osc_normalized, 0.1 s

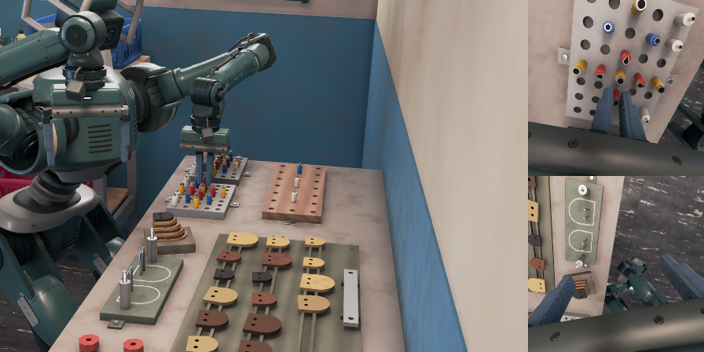R 397 -398 247, 0 0 -100, -71 -71 0, 110. L 330 70 55, -1 1 -100, -92 -39 1, 10. Base. Camera 1211 -1290 640, -44 83 -33, 88 48 4

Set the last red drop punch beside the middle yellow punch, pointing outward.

[0.000, 0.000, 0.000, 0.000, 0.000, 0.000, -1.00, 0.002, 0.001, -0.012, 0.000, 0.000, 0.000, 0.87, 0.000, 0.000, 0.000]
